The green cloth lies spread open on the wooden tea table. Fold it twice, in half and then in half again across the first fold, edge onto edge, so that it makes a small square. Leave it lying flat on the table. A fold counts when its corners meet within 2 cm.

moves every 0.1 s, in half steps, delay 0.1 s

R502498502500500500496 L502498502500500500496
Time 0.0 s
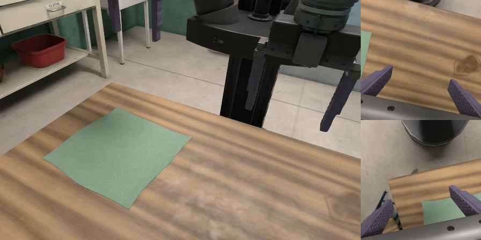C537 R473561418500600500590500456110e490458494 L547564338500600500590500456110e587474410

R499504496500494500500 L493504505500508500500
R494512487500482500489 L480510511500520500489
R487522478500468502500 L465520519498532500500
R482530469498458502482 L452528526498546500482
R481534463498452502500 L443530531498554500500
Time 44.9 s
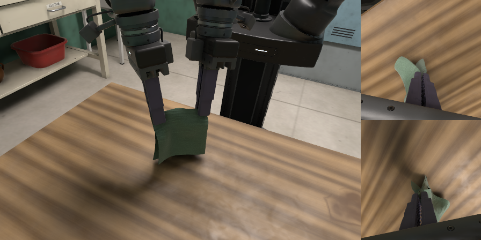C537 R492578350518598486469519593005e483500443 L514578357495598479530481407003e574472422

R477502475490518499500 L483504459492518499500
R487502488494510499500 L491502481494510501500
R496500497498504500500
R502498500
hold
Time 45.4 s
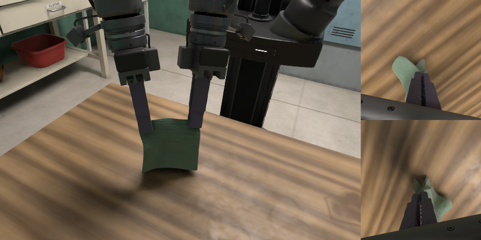C537 R487579345517596479480524595005e483502443 L510579349493596474519476405003e572476418

hold
hold
hold
hold
hold
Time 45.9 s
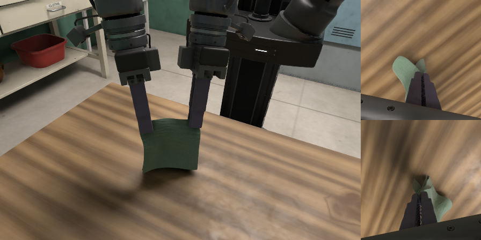C537 R487579345517596479480524595005e483502443 L510579349493596474519476405003e572476419

hold
hold
hold
hold
hold
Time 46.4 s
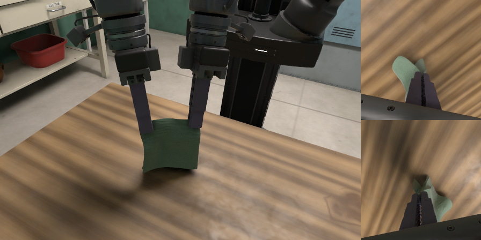C537 R487579345517596479480524595005e483502443 L510579349493596474519476405003e572476419

hold
hold
hold
hold
hold
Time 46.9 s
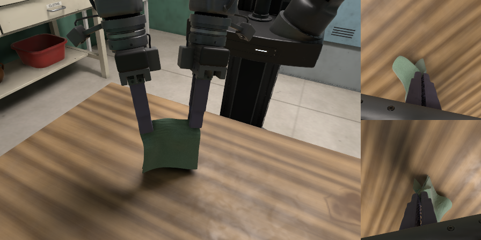C537 R487579345517596479480524595005e483502443 L510579349493596474519476405003e572476419

hold
hold
hold
L502498500
hold
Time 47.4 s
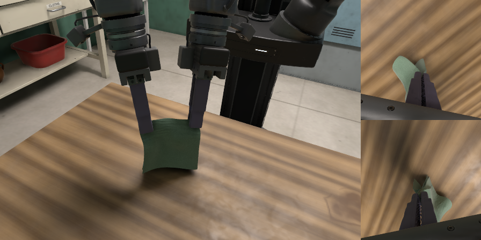C537 R487579345517596479480524595005e483502443 L510579349493596474519476405003e572476419

hold
hold
hold
hold
hold
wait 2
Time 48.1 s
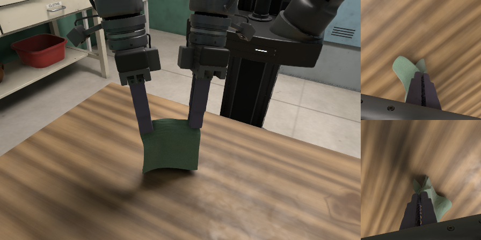C537 R487579345517596479480524595005e483502443 L510579349493596474519476405003e572476418

hold
R497506520496502499500 L500506518498500498500
R493514539494502499500 L495514540494500497500
R488514561490500499500 L487516563490500499500
R486512577488500498500 L486514577488500498500
R484510589486500496500 L484510587486500496500
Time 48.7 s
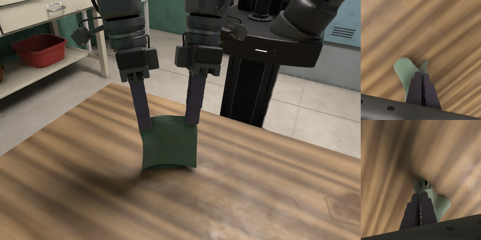C537 R486582352517595475481528594005e476495451 L509582357494595470519472406003e570474424

R484510591486500496500e453460591 L484510589486500496500e465486582
R484518587486500496500e463472582 L486518585486500496500
R485528581488500496500 L487530579488500496500
R488542571490498497500 L488546571490500497500
R489554563490500499500 L491554563490500499500
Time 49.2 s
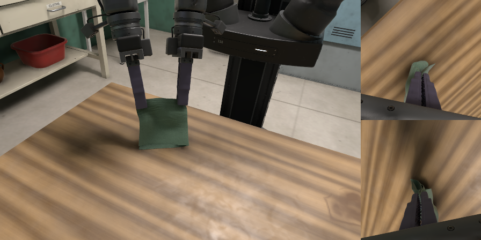C537 R481587375520591463482540590005e465484474 L504587380496591459518460410003e561471445

R491556553492500499500 L493554554492500499500
R492548541494500499500 L494548542494500499500
R496538528496500499500 L498542528496500499500
R500530516 L500530516
R501516508 L501516508
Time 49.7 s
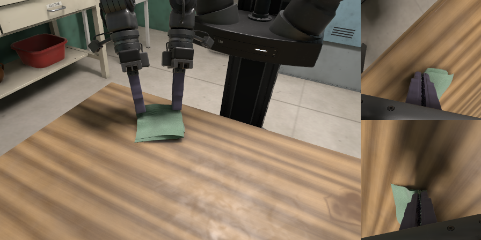C537 R479601388522588457483547587005e460487482 L501601393497588452517453413003e551479459

R501508504500500500500 L502504502500500500500
L504502501500500500490
hold
L504502501500500498500
hold
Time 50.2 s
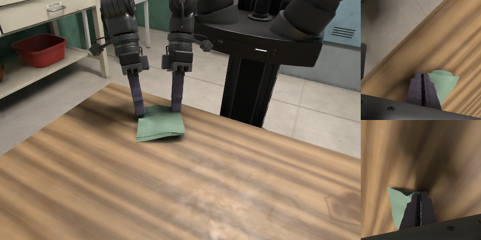C537 R478603389522587456483548586005e459488483 L501603394497588452518453413003e550481460

hold
hold
hold
R502480498 L504480499
R503458494 L507456493
R504436482500500500500 L508434483498500500500
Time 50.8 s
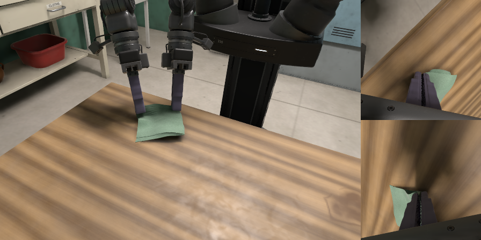C537 R478600389522587457483547586005e460487483 L501600393498588452517453413003e550480460

R507420467496500499500 L510422471496500499500
R510420453494500499500 L512422453494500497500
R515430437492500499500 L515430435492498497500
R517444420490500499500 L519446420490500499500
R521462406490500499500 L521462406490500499500
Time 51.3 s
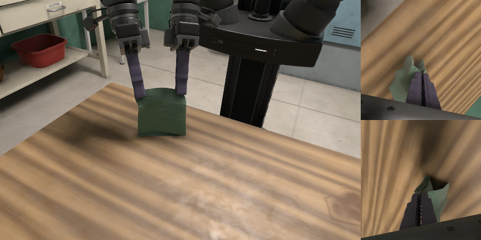C537 R481581376523585453483551584005e463482483 L504581381498585448517449416003e559471455

R522480400490502499500 L522480400490500499500
R522492400488502498500 L524494400488500498500
R520498410488500498500 L520500410488500498500
R516500425490500501500 L516500425490500499500
R511500451492502501500 L513500451492500499500
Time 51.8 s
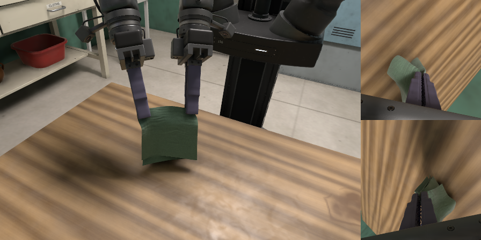C537 R486578350525580446484558580005e465491467 L509578355500580441516441421003e558473445

R507500475492502499500 L509502475494500499500
R503498490 L503498490496500499500
L502498498
hold
hold
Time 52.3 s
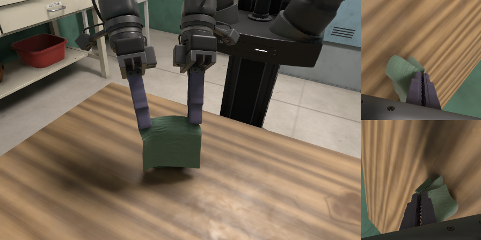C537 R487578345524578443485562577005e466494463 L510578349500578438515439423003e557476443

hold
hold
hold
L504500503
hold
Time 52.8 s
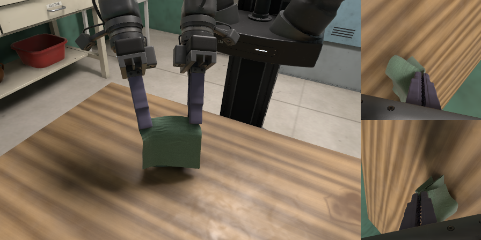C537 R487578345524578443485561577005e466494463 L510578349500578438515439423003e557476443

L504498501
hold
hold
hold
hold
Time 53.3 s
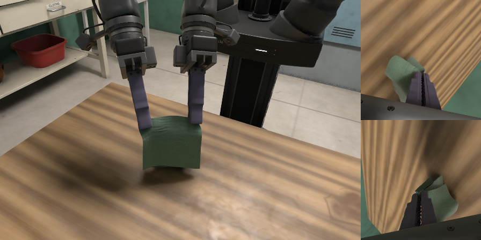C537 R487578345524578443485561577005e466494463 L510578349500578438515439423003e557476443

hold
hold
hold
hold
hold
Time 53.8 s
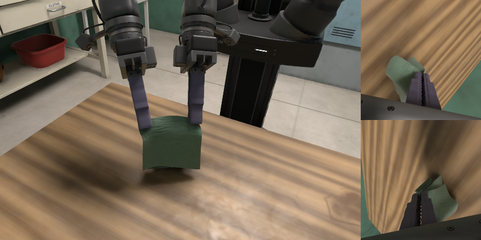C537 R487578345524578443485561577005e466494463 L510578349500578438515439423003e557476443

hold
hold
hold
hold
hold
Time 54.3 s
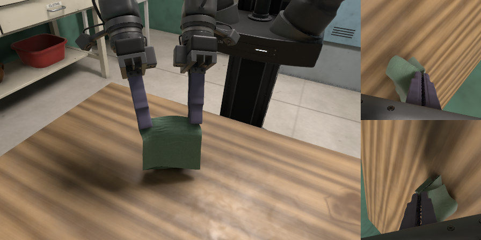C537 R487578345524578443485561577005e466494463 L510578349500578438515439423003e557476443

hold
hold
hold
hold
hold
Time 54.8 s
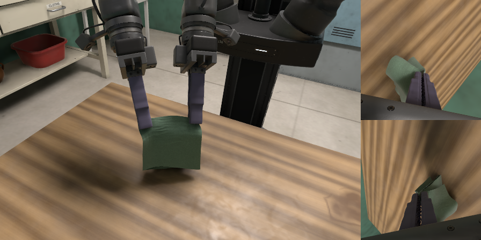C537 R487578345524578443485561577005e466494463 L510578349500578438515439423003e557476443

hold
hold
hold
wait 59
R511496520506504503500 L512498516506506501500
R520496543512510504500 L524496533512512502500
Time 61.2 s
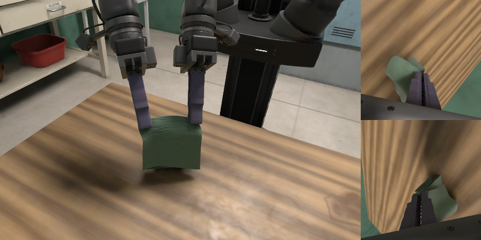C537 R487578345524579443485561578005e466494463 L511578350500579438515439422003e557476443

R534494565520518503500 L537494551520516503500
R539494584526522503500 L543496566526520502500
R542494592528524502500 L547496571528524502500
R544496593528526500500 L547496573528524500500
R544498593530526500500 L545498573529524498500
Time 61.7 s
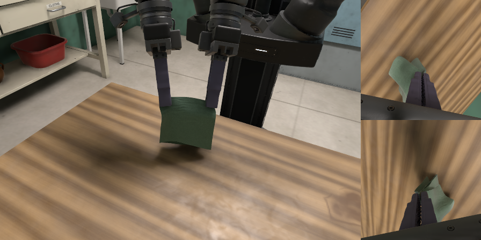C537 R497577365513589456499544590005e476477468 L521577366488589457501456410003e575463439

R544498593530524500500 L545498573529526498500
R544498595531524496500 L545498573529526496500
R546500595531526494500 L545498573529524494500
R546502595529526494500 L543500572529524494500
R546502595529524494500 L543502572529524492500
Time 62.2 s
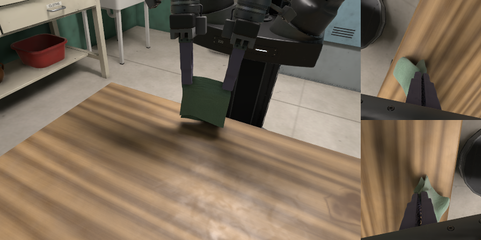C537 R509577390508597479522519596005e486466474 L532577385484597484478481404003e597457431

R548502595529524492500 L542502574530524490500
R546502591528524490500 L541502572528524490500
R538502576523520491500 L533502557521520491500
R527502554517514494500 L523502539515514492500
R508512517513506496500 L507512509511508493500
